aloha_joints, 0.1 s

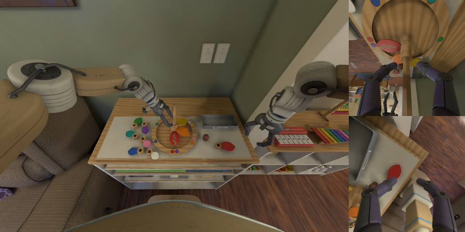R joints 108 51 -119 107 -72 6 -67, 370 -364 163, 0 0 -100, -86 -52 0, 43, tips 0 -30 146, 0 29 147. L joints 92 6 -115 61 -41 27 -22, 491 18 151, 1 -50 -87, 100 2 0, 43, tips 0 30 145, 0 -29 146. Torso joints 627. Base. Head 0 49. Camera 96 -2 634, 66 0 -75, 0 -100 0
[1.610, 0.109, -2.005, 1.058, -0.710, 0.479, -0.389, 0.34, 0.000, 0.030, 0.145, 0.000, -0.029, 0.146, 1.877, 0.890, -2.078, 1.860, -1.255, 0.099, -1.175, 0.34, 0.000, -0.030, 0.146, 0.000, 0.029, 0.147, 0.627, 0.000, 0.000, 0.000, 0.001, 0.849]

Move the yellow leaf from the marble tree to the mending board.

[1.602, 0.099, -2.008, 1.045, -0.706, 0.479, -0.390, 0.34, 0.000, 0.030, 0.145, 0.000, -0.030, 0.146, 1.877, 0.890, -2.078, 1.859, -1.255, 0.099, -1.176, 0.34, 0.000, -0.031, 0.146, 0.000, 0.030, 0.147, 0.627, 0.000, 0.000, 0.000, 0.002, 0.848]
